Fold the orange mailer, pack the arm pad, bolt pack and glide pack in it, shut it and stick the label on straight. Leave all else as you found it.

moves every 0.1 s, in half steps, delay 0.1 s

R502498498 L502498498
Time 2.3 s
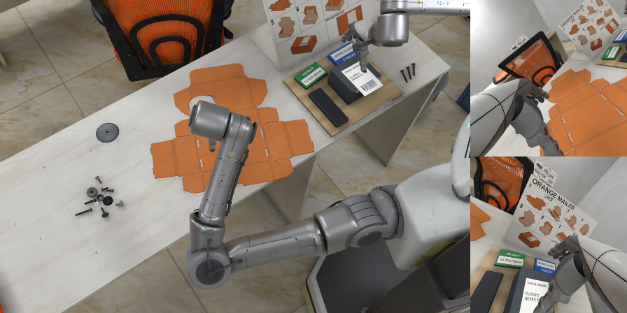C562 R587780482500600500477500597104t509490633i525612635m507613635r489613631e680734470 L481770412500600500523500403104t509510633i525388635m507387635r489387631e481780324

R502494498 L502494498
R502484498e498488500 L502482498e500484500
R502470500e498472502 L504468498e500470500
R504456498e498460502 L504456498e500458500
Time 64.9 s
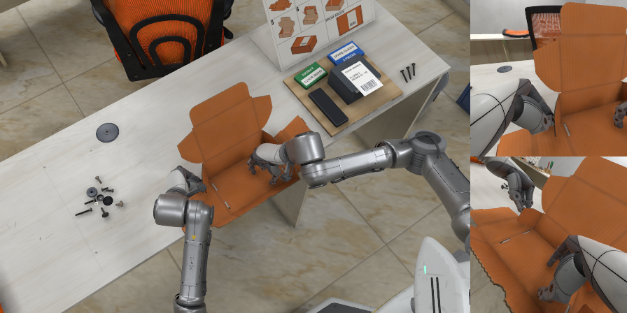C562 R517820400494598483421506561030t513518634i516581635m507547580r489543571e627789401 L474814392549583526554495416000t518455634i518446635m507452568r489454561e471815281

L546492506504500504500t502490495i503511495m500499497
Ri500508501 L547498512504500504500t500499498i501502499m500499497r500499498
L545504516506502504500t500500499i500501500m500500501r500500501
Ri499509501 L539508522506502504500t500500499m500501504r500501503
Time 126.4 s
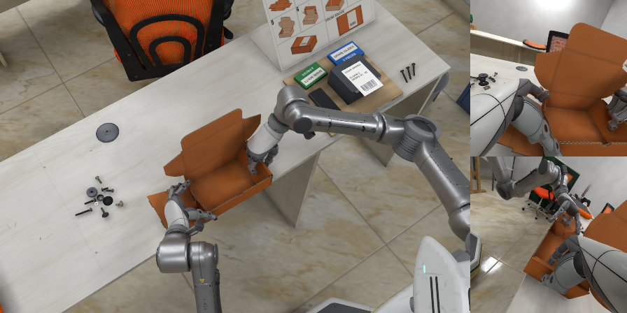C562 R517813405504600493415500447004t517543633i517579635m507547575r489545567e619778406 L472809377555564553568502426104t509512632i528388635m507387635r489457571e488831265

Rt500512496i500489498m500500499
Rt500513496i501489498r500500499
Rt500515495i501488498m500500499
Rt501516494i502487497m500500499r500500499
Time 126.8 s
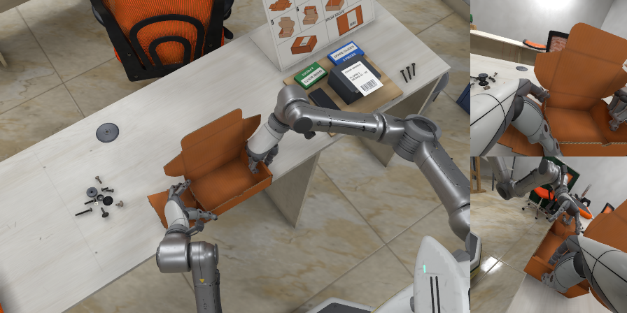C562 R518813405504600493415500447000t518545633i517575635m507547574r489545565e619778406 L472809377555564553568502426104t509512632i528388635m507387635r489457571e488831265

Rt501518493i502486496m500500499
Rt501519493i502484496m500500499
Rt501520492m500500499r500500499
Rt501521491i502483495
Rt501522491i502481495m500500499
Rt501522490i502480494r500501499
Rt501523489i502479493m500500499
Rt501525489i503478493
Rt502525488i504477493m500501499r500500499
Rt502526487i504476492m500501499
Rt501527487i503475492
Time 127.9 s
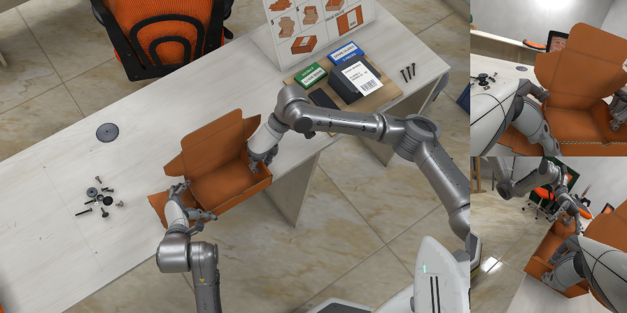C562 R518813405504600493415500447000t518545633i517574635m507548570r489545562e619778406 L472809377555564553568502426104t509512632i528387635m507387635r489457571e488831265

Rt502528486i503474491m500500499r500500499
Rt502529485i504473490
Rt502530485i504472490m500500499r500501499
Rt502531484i504471489m500500499
Rt502532484i503470489m500500499
Rt503533483i504469488m500500499r500500499
Rt502533483
Rt502533483
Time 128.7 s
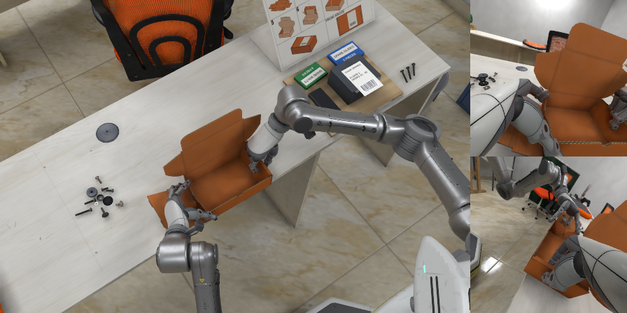C562 R518813405504600493415500447000t518546633i520574635m507548569r489546561e619778406 L472809377555564553568502426104t509512632i528387635m507387635r489457571e487831265

Rt503533482m500500499
Rt503533482
Rt503533482
R502502496500498500500t503533482
R504502498494498508500t504533482
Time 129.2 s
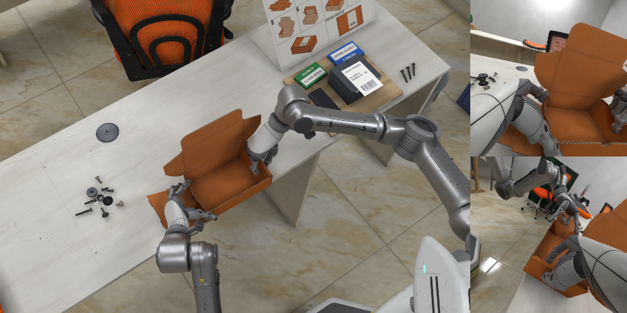C562 R517813405504600492414499448000t518546633i524574635m507548568r489546561e619778406 L472809377555564553568502426104t509512632i528387635m507387635r489457571e487831265

R504500500489498519500t504533482i497469487
R506500500485498523500t505533482
R504500500487498523500t505532482
R502500500493498514500t505533482i505471488
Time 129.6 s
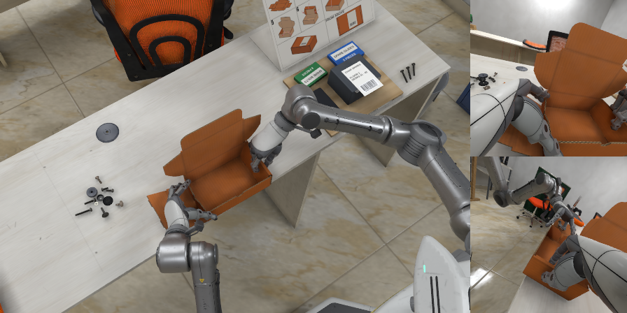C562 R518813405489598483416482448000t518546633i516573634m507548568r489546561e625784404 L472809377555564553568502426104t509512632i528387635m507387635r489457571e488831265

Rt505532482
Rt505532483i505470488
Rt504531483 Lt500497501
Rt505531483 Lt501495501
Rt504531483 Lt501494502
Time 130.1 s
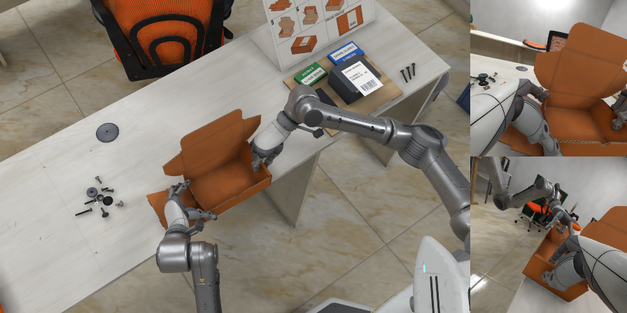C562 R518813405487598482417480448000t518547633i517573634m507548568r489546561e625784404 L472809377555564553568502426104t509511632i528387635m507386635r489457571e488831265

Rt504531483
Rt504531483
R502498500496500504500t504531483
R504500500492500510500t504531483
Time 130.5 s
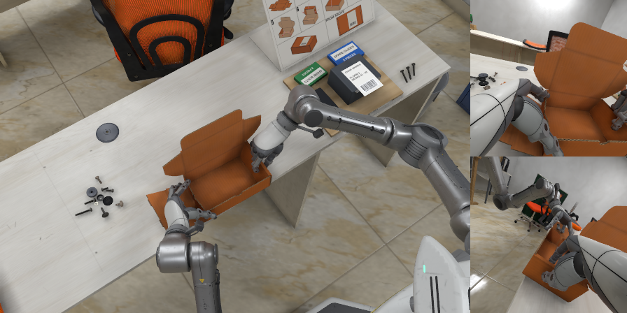C562 R518813405486597481417478448000t518547633i517573634m507548568r489546561e625785404 L472809377555564553568502426104t509508633i528387635m507386635r489457571e488831265

R504500500491500516500t504531484
R504498502489500519500t504530484
R504498500491500514500t504530484i504469487
R502498500494502508500t503529484
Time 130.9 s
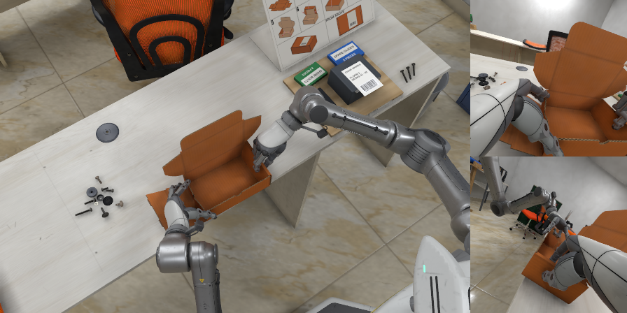C562 R518813405475594475420466450000t518549632i517573634m507548568r489546560e628789401 L472809377555564553568502426104t509508633i528387635m507386635r489457571e488831265

Rt503528485
Rt503528485
Rt503528485i505471488
Rt503528486i505472489
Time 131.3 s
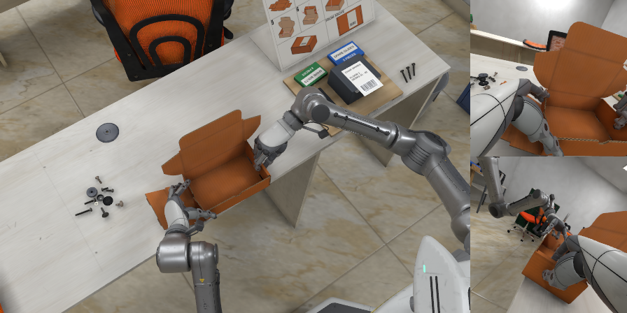C562 R518813405474593474420464451000t519551632i518570634m507548568r489546560e629790401 L472809377555564553568502426104t509508633i528386634m507386635r489457571e488831265

R502498498t502527486
Rt502527486i504472488 Li498502501
Rt502527485i505471487
Rt502526486 L502494498
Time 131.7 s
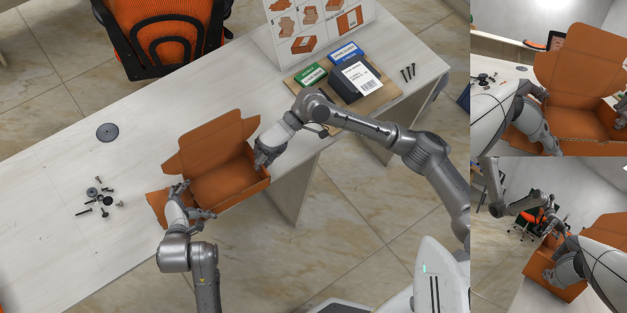C562 R518813405474593474420464451000t519552632i523571635m507548568r489546561e629790401 L472809377555564553568502426104t509508633i528386634m507386635r489457571e488831265

Rt502525486i499469486 L498482492
Rt502526486 L489460481
Rt503526486i496469485 L481444471
Rt503526486i501469486 L474442469
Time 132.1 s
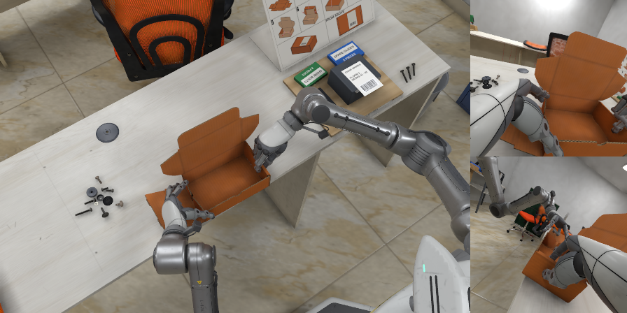C562 R518813405474593474420464451000t519551632i520571635m507548568r489546560e629790401 L470802373555564553568502427102t509506634i527388635m507387635r489457571e483828264

Rt503526486 L477452473
Rt503526486 L487472483
Rt503526486i505470487
Rt503526486
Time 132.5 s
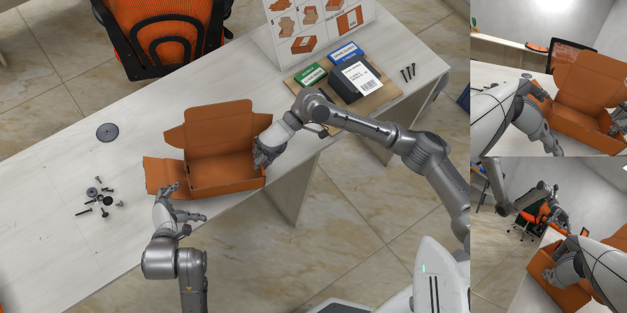C562 R518813405474593474420464451000t519551632i516571634m507548568r489546561e629790401 L466796369555564553568501427102t509506634i526388635m507387635r489457571e478825263

Rt503526486
Rt503525486i504469486
Rt503525486 Li498500500m499509500
Rt503525486 Lt500502500i495500500m498532493
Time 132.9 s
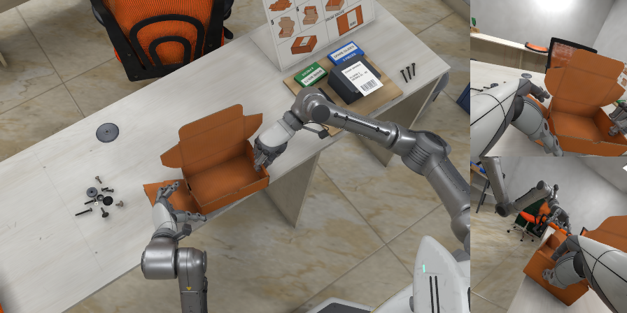C562 R518813405474593474420464451000t519551632i516571634m507548568r489546560e629790401 L466796369556564552568501426101t509506634i526388635m507390635r489457571e478825263

Rt503525486 Lt500504499i492500499m498555471
Rt503525486 Li492500499m500550454
Rt502525486 Lm504529456
Rt502525486
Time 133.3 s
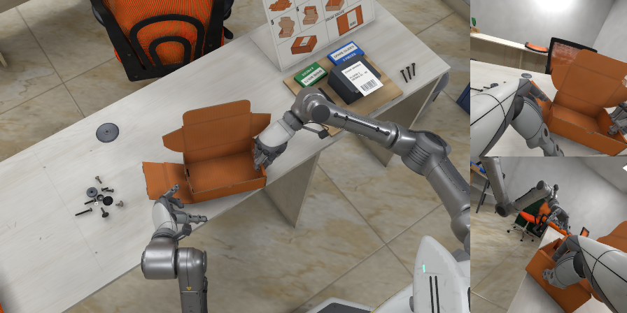C562 R518813405474593474420464451000t519551632i516571634m507548568r489546561e629790401 L466796369556564552568501426072t509509633i517392636m506450590r489457571e478825263

Rt502525486 Lt500501500m500503490
Rt502525487
R502498500500498500500t501525487
R502498502502496498500t501525487
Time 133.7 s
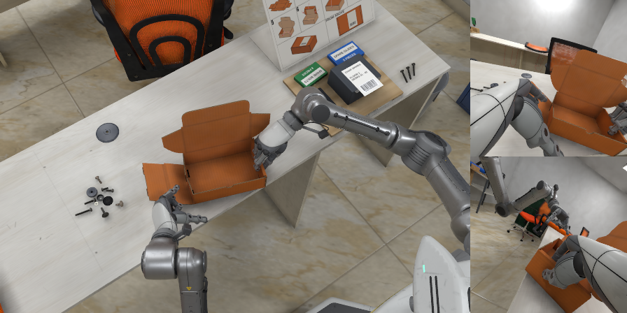C562 R518813405475593474421464451000t519551632i516571634m507548568r489546560e629790401 L466796369556564552568501426071t509510633i516392636m506453580r489457571e478825263

R502498502t501525487
Rt501525487
R502500500500500500500t501525487
Rt501525487
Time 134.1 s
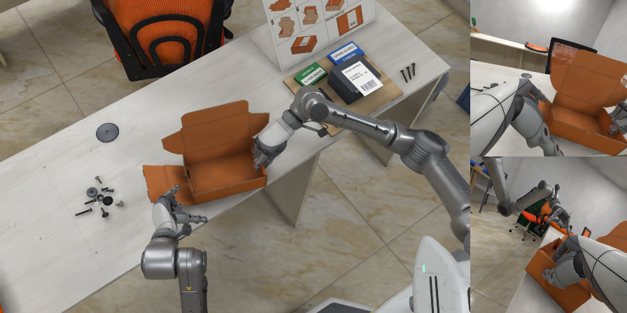C562 R518813406476594474421466449000t519551632i516571634m507548568r489546561e628789402 L466796369556564552568501426071t509510633i516392636m506453580r489457571e478825263

R502498498t500525487i506469486
Rt500525487
Rt500525487
R502498500500500500500t500525487
R502496500502498498500t500525487 L502496498
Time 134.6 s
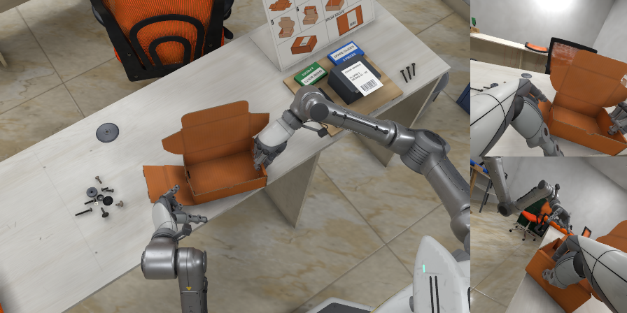C562 R518813406476594474421466449000t519551632i516571634m507548568r489546561e628789402 L466796369556564552568501426071t509510633i516392636m506453580r489457571e478825263

R504496506504494494500t500525487
R505498514507490488500t499525487
R505498520511486483500t499525487
R505498522515482483500t499525487
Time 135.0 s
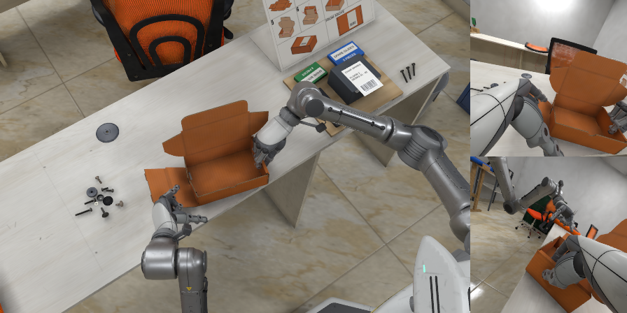C562 R519813409486597478422476442000t519551632i516570634m507548568r489546560e623784404 L466795369556565552568501427071t509510633i516392636m506453580r489457571e478825263

R505498522515482481500t499525487
R505498522517484481500t499525486
R505498522517482483500t499526486
R505500522515482485500t499526486
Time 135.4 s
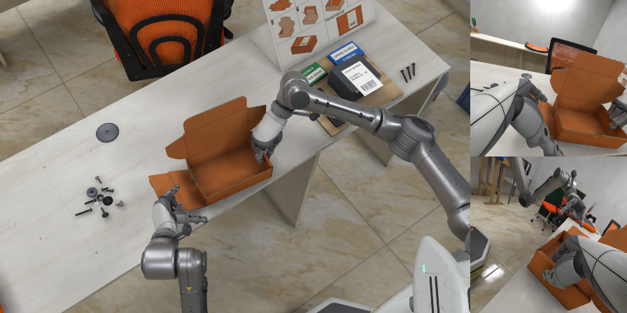C562 R521813414501599489429493430000t518550633i517569633m507548568r489546560e615775406 L466795369556565553568502426071t509510633i516392636m506453580r489457571e478825263

R505502522512484489500t499527486
R505502520506484496500t499527486
R505502514502488498500t498527485
R504502510502492500500t498528485
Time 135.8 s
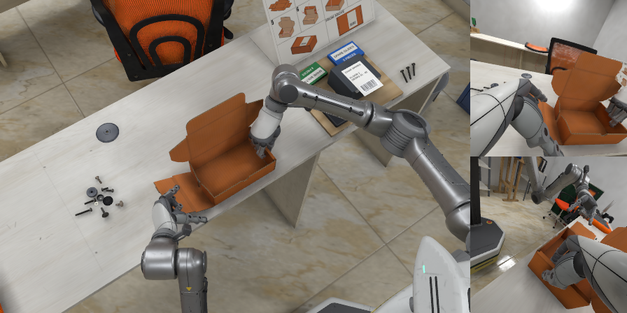C562 R521813419507600494437500422000t518549633i517569633m507548568r489546560e609771406 L466795369556564553568501426071t509510633i516392636m506453580r489457571e478825263

Rt498527485
Rt498528485
R504502500500500500500t498528485
Rt498528485
Rt498528485
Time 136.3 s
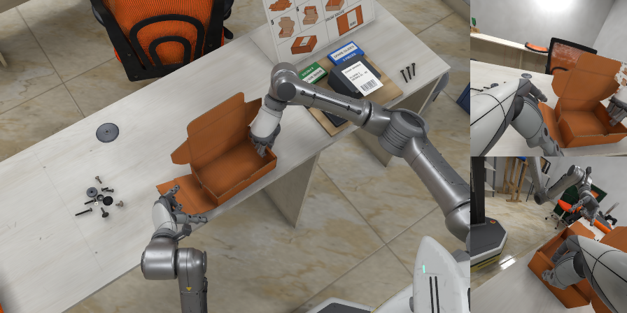C562 R521813419507600494438500421000t518549633i517569633m507548568r489546560e608771406 L466795369556564553568501426071t509510633i516392636m506453580r489457571e478825263

Rt498528485
Rt498528485
Rt497528485 L504498500
Rt497528485
Rt497528485
Rt497528485
Rt497528485
Rt498517492i504482494 L502496500498502502500t501495501i500500499
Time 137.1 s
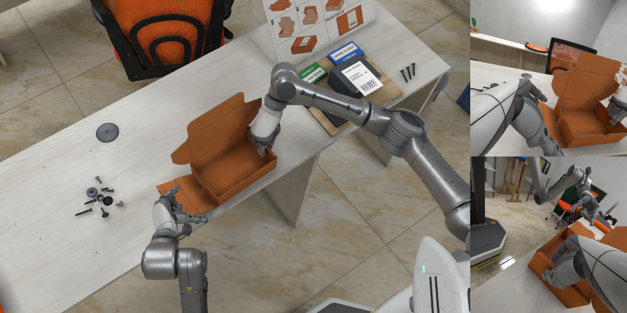C562 R521813419507600494438500421000t518549633i517569633m507548568r489546560e608771406 L467795369556564553568501426071t509510633i516392636m506453580r489457571e478825263

Rt500503499i501497499 L502492498494508510500t501492501i500503500
Rt500499500i499500500 L502486496487516519500t502490500i500506499
R502504500i499500500 L504480494479524527500t502490500i500505499
Rt500499500i499500500 L502478490477528529500t502490500i500504498
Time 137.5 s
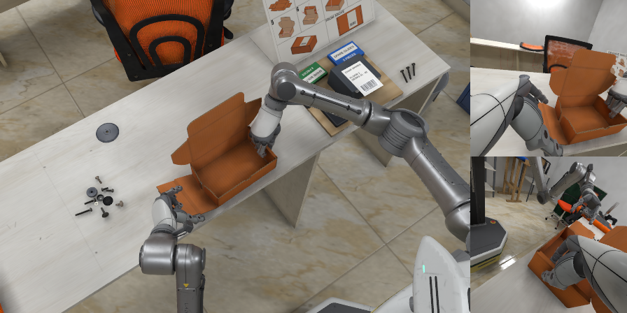C562 R522813420507600494438500421000t518547633i516571634m507548568r489546560e608771406 L467794368552576540559503419056t511499634i516401636m506453580r489457571e470818265

Ri500500499 L495482482479528527500t502490500i500505499
R502494498500502500500t499496500i500503500 L480492467487522517500t502490500i500507500
R502482496498508504500t498486500i500511501m500499505r500498504 L455506444498510498500t502490500i500510500
R500468494496516506500t496478500i500517502m500499506r500499506 L443526433507500484500t501496500i500511500
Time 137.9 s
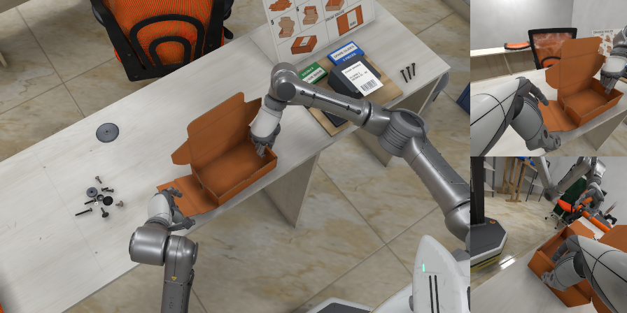C562 R521812419506600494436499423003t517542633i516575634m507548569r489546561e609771406 L461793360548584525546500411039t513486634i516409635m506453580r489457571e461810260

R498456494492522510500t496477501i500516502m500500506r500499506 L449552438511494479500t501498500i500505500e537540432
R496448494493526512500t497484501m500500507r500499506 L464568456509492484500t500498500i500504500e548546448
R494450494492526510500i500503500m500500506r500499505 L483566477506494490500t500499500e543538468
R486460491496522506500i500499500 L493548488502496496500t500498500
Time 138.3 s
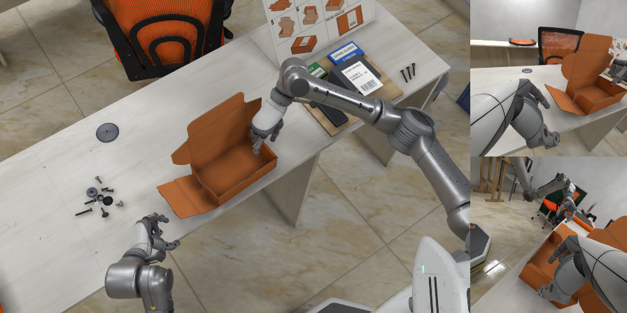C562 R519802418497599489424490436034t513519634i516591636m507547578r489544570e616771408 L453805351556576532549500413032t513483634i516416635m506453580r489457571e470819248

R469476485504514498500m500500502 L498524494500498498500t500497500i500506500
R459490482510506490500i500498500 Lt500501500i499500500
R465498484512502489500i500498500 Lt500499500i500499500
R477498489510500494500i500497500 Lt500501500
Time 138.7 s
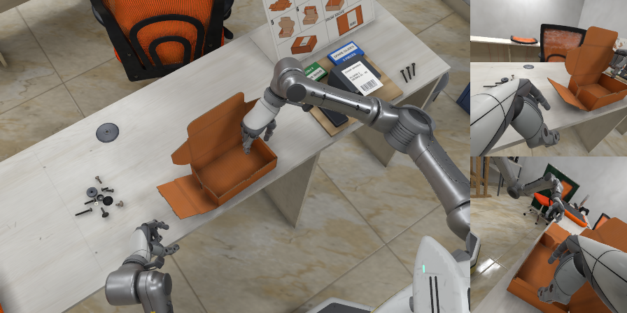C562 R512799415502600494419498441034t513518634i516589635m507547580r489544571e610768407 L452809350557575533550500413031t513482634i516417635m506453580r489457571e471820246

R492498496i500497500 Lt500499500
R500498498i500497500
R502498498500500500500i500497500
hold
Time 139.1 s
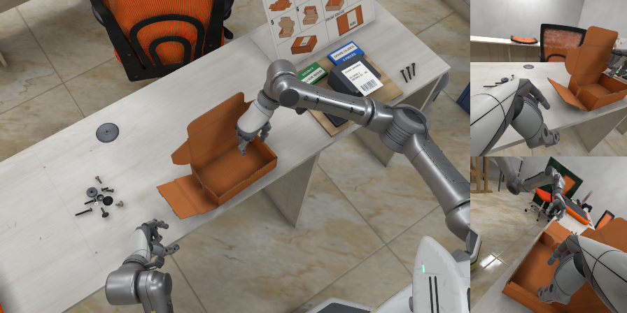C562 R511799415503600496419500441032t513518634i516585636m507547580r489544571e608767407 L453809350557575533550500413031t513482634i516417635m506453580r489457571e471820246

R502502500
R504508500i500499500
R504514500
R504520498
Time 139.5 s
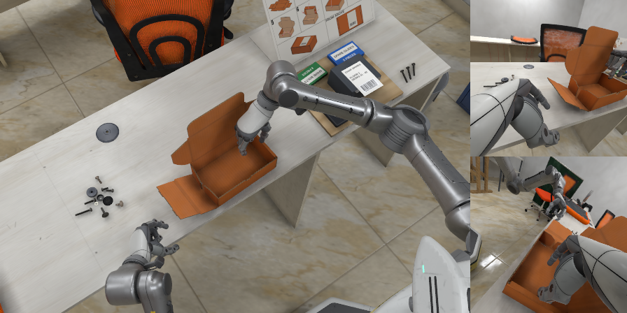C562 R511801415503600496419500441031t513518634i516584636m507547580r489544571e608768407 L453809350557575533550500413031t513482634i516417635m506453580r489457571e471820246

R504522498
R502522500
R502524500
R502528500
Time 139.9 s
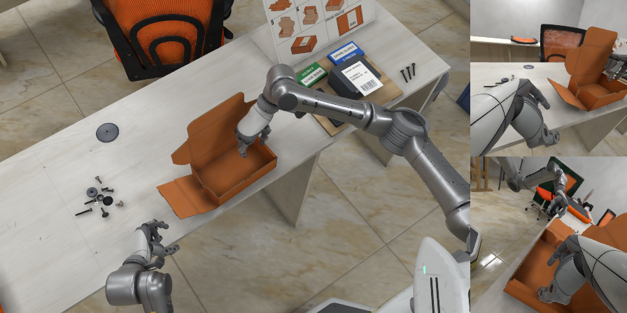C562 R511804415503600497419501441031t513518634i516584636m507547580r489544571e608769406 L453808350557575533550500413031t513482634i516417635m506453580r489457571e471820246

R504528502e502506500
R504528502e504512498
Re504518496
hold
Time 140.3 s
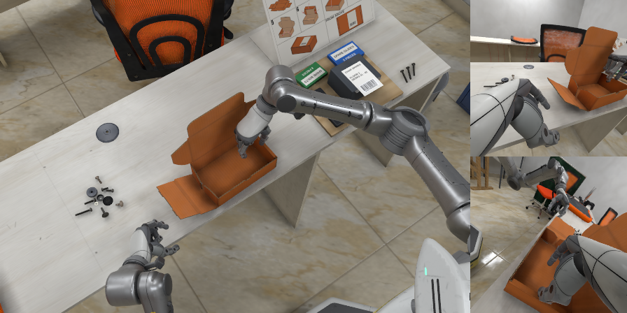C562 R510804415505600498419503441031t513518634i516584636m507547580r489544571e608768406 L453809350557575533550500413031t513482634i516417635m506453580r489457571e471820246

hold
R504516502 L502500502
R504504502t500499501
R496488496496498502500
R486476491498498502500
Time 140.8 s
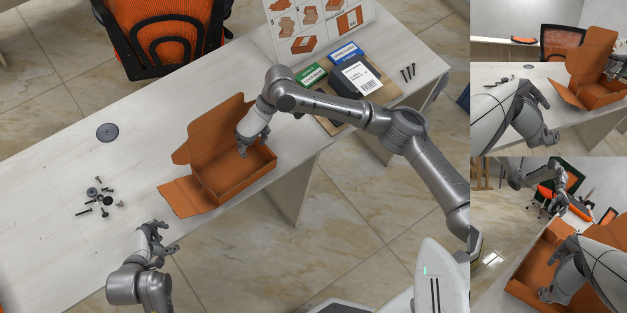C562 R510804415505600497419502441031t513518634i516584636m507547580r489544571e607768406 L453809350557575533550500413031t513482634i516417635m506453580r489457571e471820246

R471488481502500498500
R465518476506500496500t500501500
R475552483504500496500
R492576494
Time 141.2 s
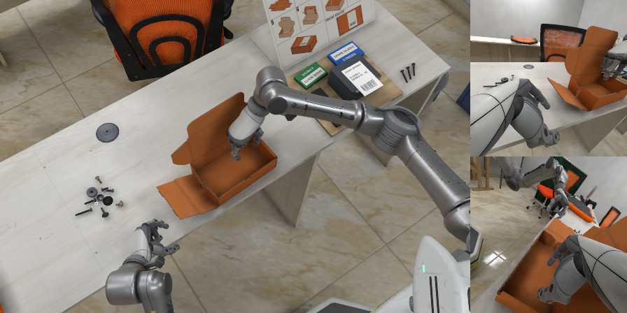C562 R504805411508600499420506440031t513518635i516584636m507547580r489544571e600768404 L453809350557575533550500413031t513482634i516417635m506453580r489457571e471820246

R502574500
R504560498
R502538498
R502520498
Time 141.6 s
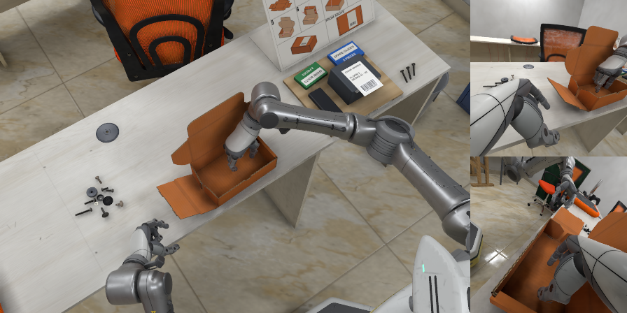C562 R503820411508600499420506441031t513518635i516583635m507547580r489544571e600775402 L453809350557575533550500413031t513482634i516417635m506453580r489457571e471820246

R504514500
hold
Ri500503501
hold
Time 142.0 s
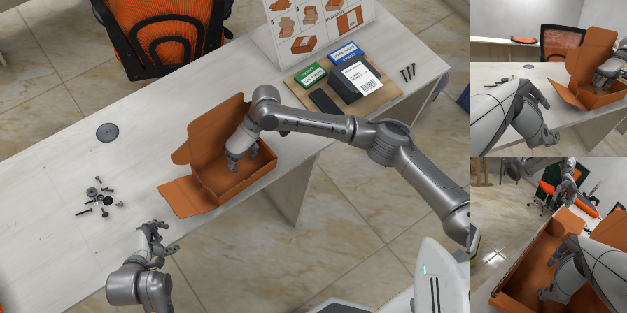C562 R503820411507600498420504441030t513518635i516582635m507547580r489544571e600775402 L453809350557575533550500413031t513482634i516417635m506453580r489457571e471820246

L504498502
Ri500504501 L512498507504500496500
L525500517506498490500
L535504524507498488500
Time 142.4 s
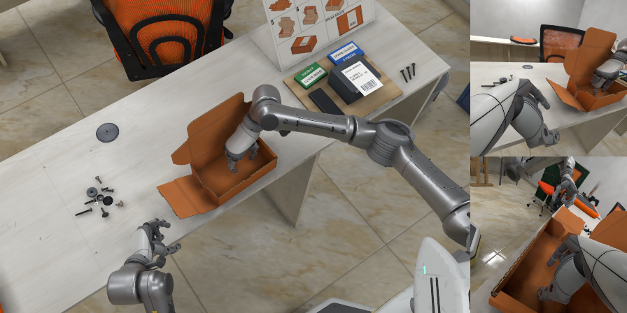C562 R503820411506600498420504441030t513518635i517582635m507547580r489544571e600775402 L455809352559572535551500414031t513482634i516417635m506453580r489457571e473821247

Ri499505501 L541506528508500490500
L535506524504500494500
L523502519
Ri499505500 L517490513500502502500
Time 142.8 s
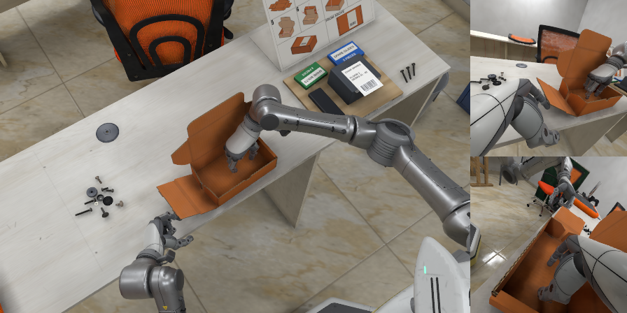C562 R503820411506600498420504441030t513518635i516582636m507547580r489544571e600775402 L462810357563568537551500414031t513482634i516417635m506453580r489457571e477825251

Ri499506500 L515476511498506504500
L517462515496516510500
L519454519497524516500
L519454523499530522500e454462546
